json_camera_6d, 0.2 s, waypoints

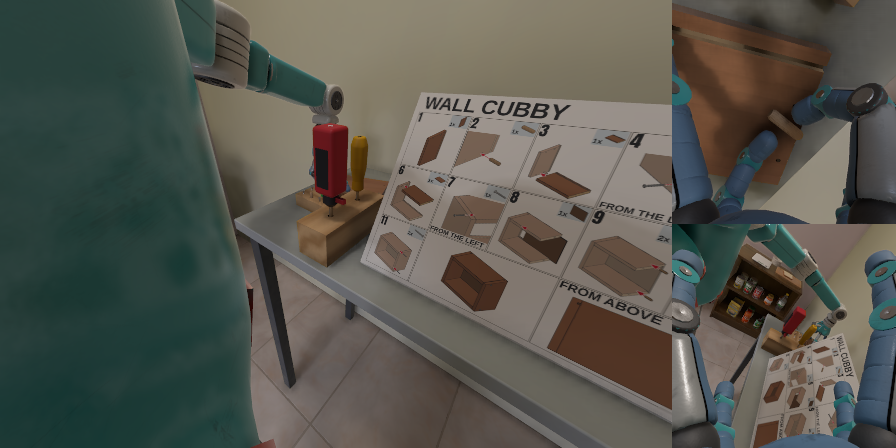R 276 -79 -93, -81 -26 53, 58 -22 78, 126, tips 0 -73 123, 72 0 123, 0 72 123, -72 0 123. L -23 -125 707, 1 85 53, -81 32 -50, 20, tips 0 17 112, 92 0 112, 0 -16 111, -92 0 112. Base. Head 60 33. Camera 296, 0 -84 -54
{"right": {"position": [0.276, -0.079, -0.093], "rotation": [0.087, -0.942, -0.323, 0.583, -0.215, 0.784], "gripper": 0.126, "thumb": [0.000, -0.073, 0.123], "index": [0.072, 0.000, 0.123], "middle": [0.000, 0.072, 0.123], "ring": [-0.072, 0.000, 0.123]}, "left": {"position": [-0.023, -0.125, 0.707], "rotation": [0.593, 0.422, -0.686, -0.805, 0.320, -0.499], "gripper": 0.020, "thumb": [0.000, 0.017, 0.112], "index": [0.092, 0.000, 0.112], "middle": [0.000, -0.016, 0.111], "ring": [-0.092, 0.000, 0.112]}, "base": [0.000, 0.000, 0.000], "head": [1.040, 0.569]}

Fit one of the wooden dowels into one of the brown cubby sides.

{"right": {"position": [0.276, -0.079, -0.093], "rotation": [0.087, -0.942, -0.324, 0.583, -0.216, 0.783], "gripper": 0.126, "thumb": [0.000, -0.073, 0.123], "index": [0.072, 0.000, 0.123], "middle": [0.000, 0.072, 0.123], "ring": [-0.072, 0.000, 0.123]}, "left": {"position": [-0.022, -0.124, 0.708], "rotation": [0.592, 0.423, -0.686, -0.806, 0.321, -0.498], "gripper": 0.020, "thumb": [0.000, 0.017, 0.112], "index": [0.096, 0.000, 0.109], "middle": [0.000, -0.017, 0.111], "ring": [-0.096, 0.000, 0.109]}, "base": [0.000, 0.000, 0.000], "head": [1.037, 0.570]}
